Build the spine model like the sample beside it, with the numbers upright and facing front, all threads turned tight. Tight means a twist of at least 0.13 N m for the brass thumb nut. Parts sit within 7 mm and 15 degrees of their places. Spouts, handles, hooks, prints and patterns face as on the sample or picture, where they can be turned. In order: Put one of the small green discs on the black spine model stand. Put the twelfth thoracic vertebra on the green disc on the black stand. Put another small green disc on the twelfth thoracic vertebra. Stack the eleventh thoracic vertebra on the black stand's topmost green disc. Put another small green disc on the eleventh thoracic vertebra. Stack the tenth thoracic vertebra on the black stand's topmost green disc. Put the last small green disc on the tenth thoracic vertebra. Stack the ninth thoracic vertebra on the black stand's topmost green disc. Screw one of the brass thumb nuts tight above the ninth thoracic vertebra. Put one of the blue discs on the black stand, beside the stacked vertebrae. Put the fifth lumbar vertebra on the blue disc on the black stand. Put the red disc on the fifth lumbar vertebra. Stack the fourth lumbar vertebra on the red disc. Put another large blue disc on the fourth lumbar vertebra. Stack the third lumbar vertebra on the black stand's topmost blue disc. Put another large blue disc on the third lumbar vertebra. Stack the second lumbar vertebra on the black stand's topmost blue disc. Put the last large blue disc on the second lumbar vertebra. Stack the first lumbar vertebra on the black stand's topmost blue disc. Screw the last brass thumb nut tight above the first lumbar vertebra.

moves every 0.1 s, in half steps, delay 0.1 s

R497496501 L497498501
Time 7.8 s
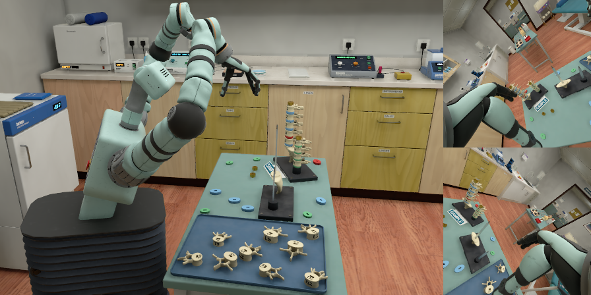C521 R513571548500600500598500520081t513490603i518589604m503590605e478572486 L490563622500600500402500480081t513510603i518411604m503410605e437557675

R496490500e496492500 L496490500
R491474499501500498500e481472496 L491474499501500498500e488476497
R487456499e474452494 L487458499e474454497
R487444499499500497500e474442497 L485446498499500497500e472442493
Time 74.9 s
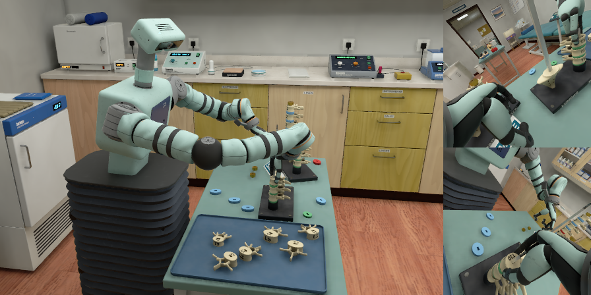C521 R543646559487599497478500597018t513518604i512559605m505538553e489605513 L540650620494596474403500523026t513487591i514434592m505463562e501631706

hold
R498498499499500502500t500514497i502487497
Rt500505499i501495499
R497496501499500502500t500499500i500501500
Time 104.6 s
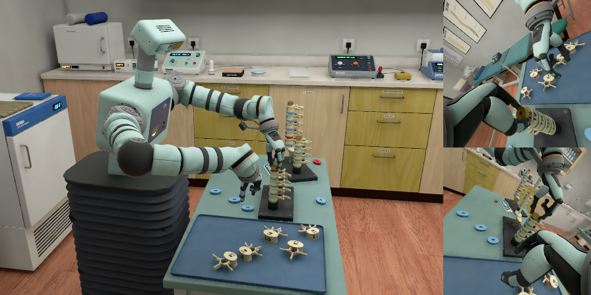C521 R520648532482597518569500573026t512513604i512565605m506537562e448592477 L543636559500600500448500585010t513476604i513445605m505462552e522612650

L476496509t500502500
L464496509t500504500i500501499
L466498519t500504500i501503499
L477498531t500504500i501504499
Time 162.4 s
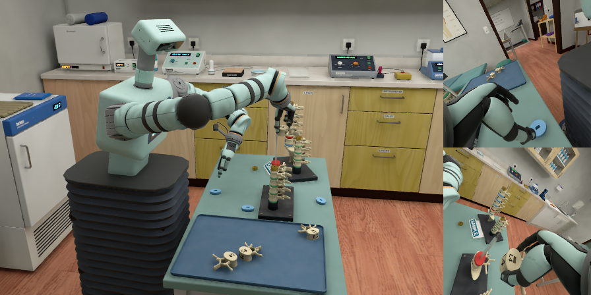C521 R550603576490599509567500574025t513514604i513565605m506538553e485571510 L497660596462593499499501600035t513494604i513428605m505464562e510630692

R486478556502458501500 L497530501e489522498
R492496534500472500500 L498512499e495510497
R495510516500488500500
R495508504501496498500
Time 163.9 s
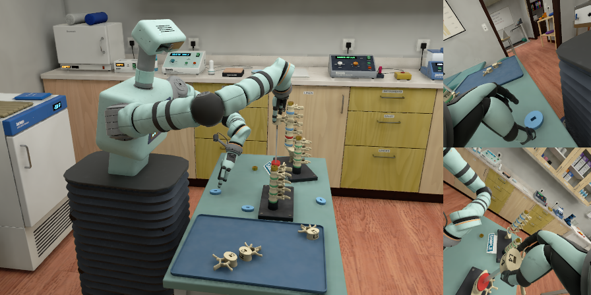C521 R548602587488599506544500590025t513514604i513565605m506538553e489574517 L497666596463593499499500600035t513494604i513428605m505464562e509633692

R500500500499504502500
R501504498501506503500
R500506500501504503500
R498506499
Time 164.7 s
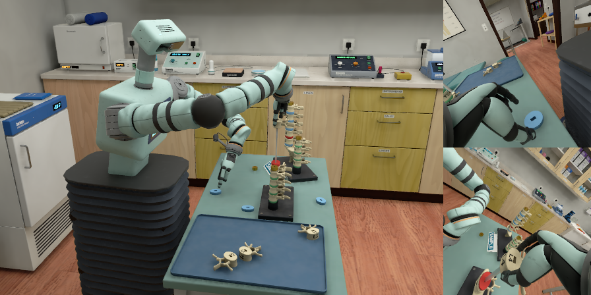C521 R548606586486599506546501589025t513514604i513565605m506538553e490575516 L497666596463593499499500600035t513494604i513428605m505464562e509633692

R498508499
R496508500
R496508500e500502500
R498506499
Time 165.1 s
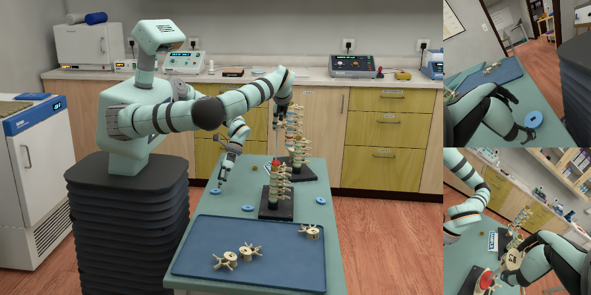C521 R548608586486599506546501589025t514514604i513565605m506538553e490576516 L497666596463593499499500600035t513494604i513428605m505464562e509633692

R497502501
R497500501
hold
hold
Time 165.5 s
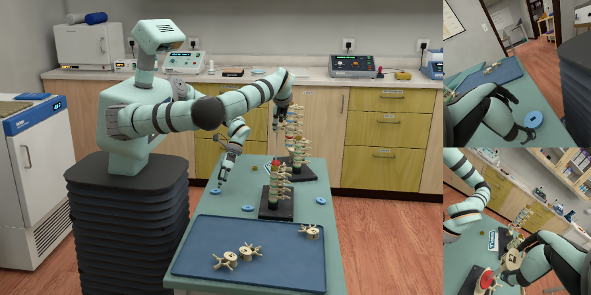C521 R548609586486599507546501589025t514514604i513565605m506538553e490576516 L497667596463593499499500600035t513494604i513428605m505464562e508633692

R496510500 L493504500t500497500i500502500
R496524500 L488512500t500495500i500504500
R498536499 L484520500t500495500i500504500
R498544499 L482526499502498501500
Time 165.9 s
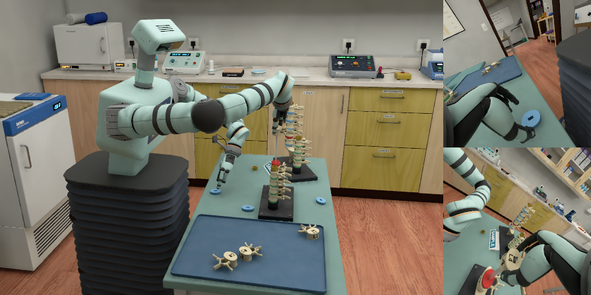C521 R548614586486599507546501589025t514514604i513565605m506538553e490579515 L495670596463593499499500600030t513490604i513431605m505464562e507635692

R498536499504500505500 L485528498t500491499i500509499m500500498
R498524499507500511500 L491524499501500498500t500499500i500502500m500499500
R498520499509500517500 L497518501t501492499i501508499m500500499
R501518498511500520500 L500512500t500503500i500496500m500500501
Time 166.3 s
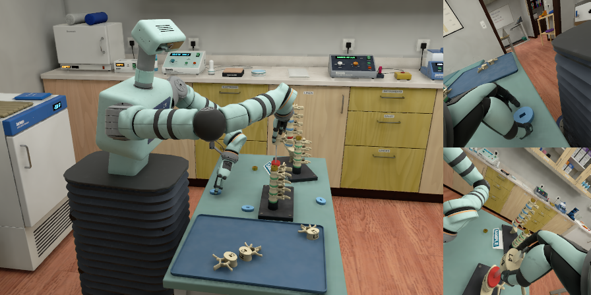C521 R548621586479597511546500589025t514514604i513565605m506538553e491585516 L494675596463593500498499600023t513485604i513436605m505463562e505638692

R501516498510500519500 Li500497500
R498520499506500513500
R498536499503502506500 Lt499504501i499496501
R498550499
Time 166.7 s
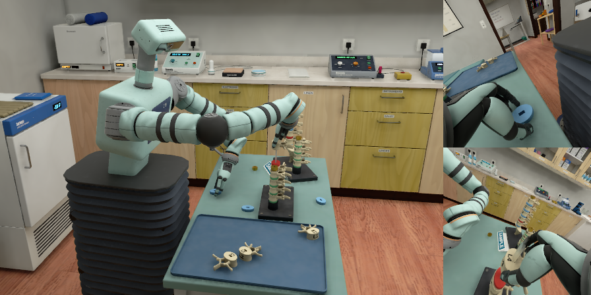C521 R548628586468593516547500588025t514514604i513565605m506538553e492591517 L494676596463593500498500600026t513487604i513435605m505464562e505639692

R497550498500500500500e502526501 Lt500503500
R498542499 Lt500502500i500497500
R498530499 L497500501
R497516501 L497500501500500500500t500499500
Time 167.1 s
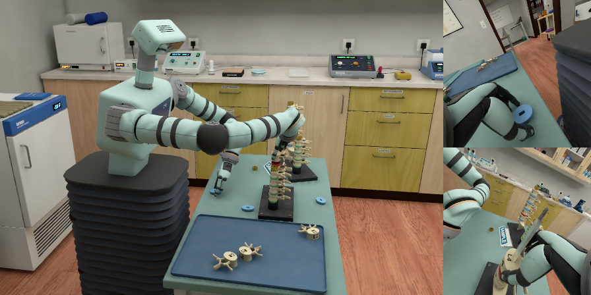C521 R548638586468593516547500588025t514514604i513565605m506538553e492596517 L494676596463593499498500600029t513490604i513433606m505464562e505639692

R497506501
hold
hold
R498498499502500501500t500514498i501486498 L498500499t500497500i500501500
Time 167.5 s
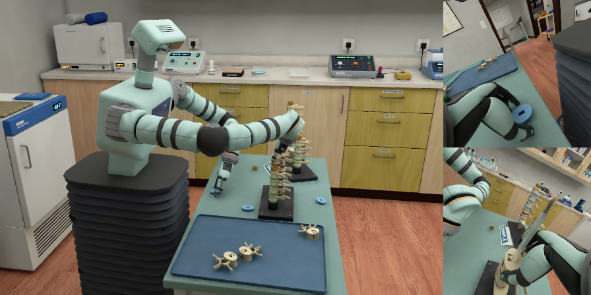C521 R548639586468593516547500588025t514514604i513565605m506538553e492596517 L494676596463593500498500600029t513489604i513432606m505464562e505639692

Rt500505500i500495500 L498500499501500503500t500495500i500508500
Rt500499500i500501500 Li500510500
Rt500499500i500501500 Lt500495500i500505500
Rt500498500i500502500 Lt500496500i500506500
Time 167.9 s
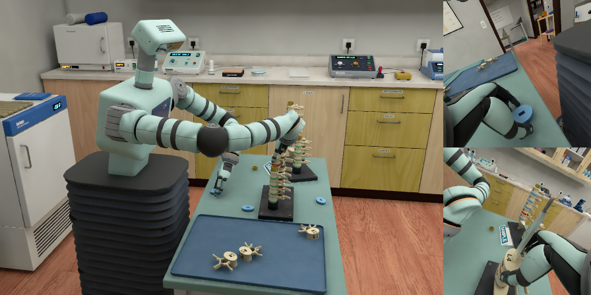C521 R548639586468593517547500588028t514512605i513566605m506538553e492596517 L494676596461592500498500600022t513485604i513437606m505464562e505639692

R497494501t500498500i500502500 L497502501500500500500t500496500
R498480496t500495500i500504500m500500501 Lt500496500
R497464489498504499500m500499505 L499498502t500496500
R495456465498516499500t499498500m500499506 L502484501501498498500t500494499i501510498m500500499
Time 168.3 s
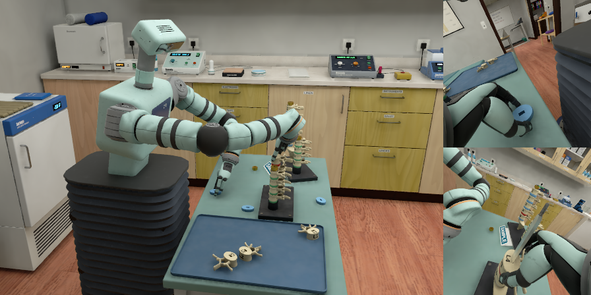C521 R548635585468593517548500588033t514508605i513570605m506537554e492594516 L494676596461592499498500600018t513482605i513439606m505464562e505639692

R494454439499528497500m500499506 L507464500502494497500t500488497i501516496m500500497
R487468414498542496500m500500505 L524436495501484498500
R479484400498550496500e434464415 L541414494500472500500t501492498i501508498m500500497
R471496398498554496500e423464418 L552406493500464500500m500500497
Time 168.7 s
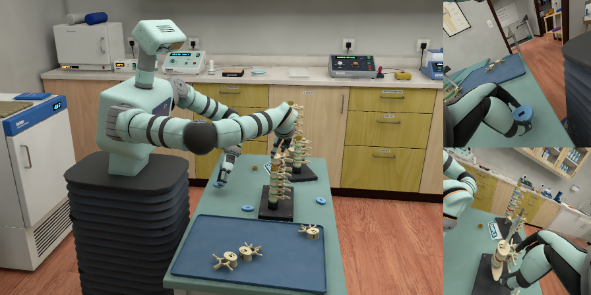C521 R547629568477594524572500570033t513508605i513571605m506536561e480587499 L500663595463593495485500599017t513482604i512441605m505463559e509631693

R467502402495558497500 L557404494500460500500
R462508406494558499500 L559404495500458500500t500491498i501509498m500500497e525446501
R458510409494558499500 L558402496498456499500
R454512411494558499500 L552402498498456499500t500489498i501511498m500500497
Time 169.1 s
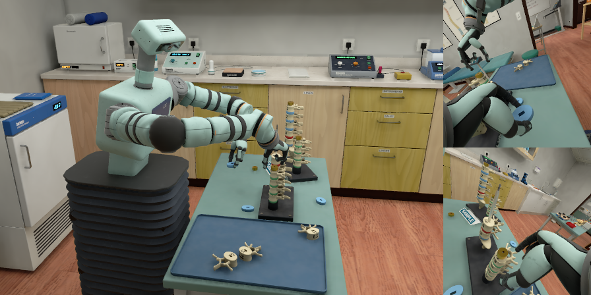C521 R538631544493596528597500526033t513508605i513571605m506537562e461578485 L515639593467593482451500587017t513482604i513441605m505463556e515618694

R453514413494558499500 L549400496500456500500t501487497i502513497
R451516416495560501500 L547398495500456500500t501486497i502514496m500500498
R450520418495560501500 L549400496500456500500t501491499i501509498m500499498
R452524419492560502500 L552404493500452500500t501492499i501508499
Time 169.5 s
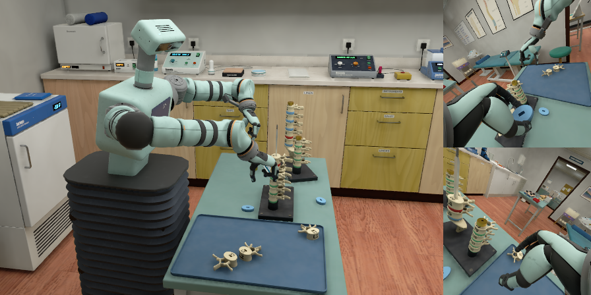C521 R529635527504597525599500486033t513508605i513571605m506537562e444575478 L525620592474593473428500569017t513482604i513442605m505463554e520600692

R451526421492560502500 L556412491500450500500
R448530421494560503500 L563424488498448499500t501491498i501509498
R447532423494560503500 L566442485499448497500t501490498
R448538426493560505500 L562464485501454498500t501491498
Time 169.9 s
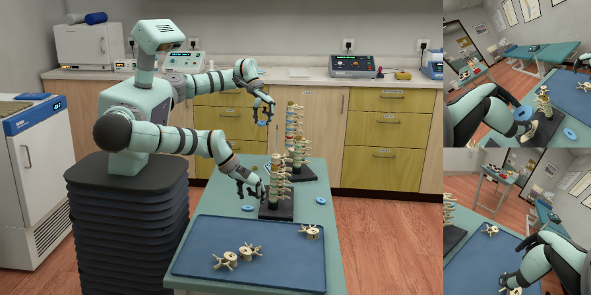C521 R518642509512598517583500444033t513508605i513571605m506537562e433576476 L539604589486593465407500536017t513482604i513441606m505462553e522584685

R449544429494558506500 L549486487500464500500t501490498e510490459
R450548431494556506500 L532506493501478498500t501488497i501511497e507506476
R455552439494552506500 L514516499499490497500t501486497i501514497
R461552452497544505500 L503510502t501488497i501512497
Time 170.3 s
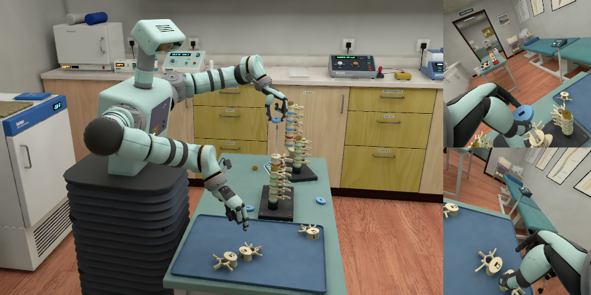C521 R508653493514599508552500415033t513508605i513571605m506537562e431578475 L548604587494593463402500518017t513481604i513441605m505462553e523583680

R471548467497532505500 Lt500492498i501508498
R482536480498518503500 L497498501500500500500t500495499i501506498
R492522491499508502500 Li501506499m500500501
R497510498 Lt500493499i501507499
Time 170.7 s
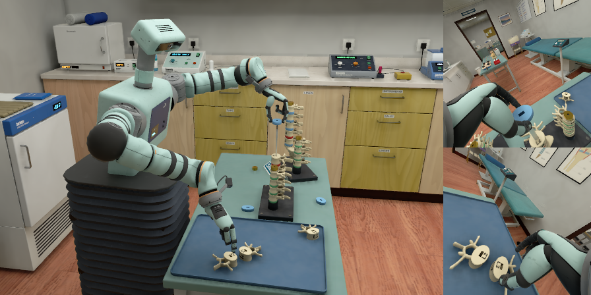C521 R503662487513599506537500407033t513508605i513571605m506537562e432581475 L548604586494593463402500517018t513482604i512441605m505462553e523583680

Lt500492499i501508499
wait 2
L498498503
Lt500493499i501507499
R501496503 L498498503
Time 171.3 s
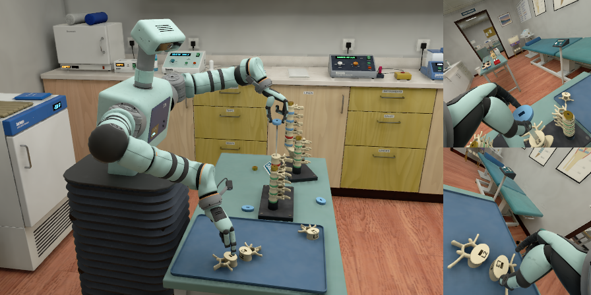C521 R503663487513599505537500407033t513508605i513571605m506537562e433581475 L548604587494593463402500517018t513482604i513441606m505462554e523583680

R500494504 L497498505t500494499i501506499
Lm500500501
R499496502 L498496503t500495499i500505499
Lm500501502
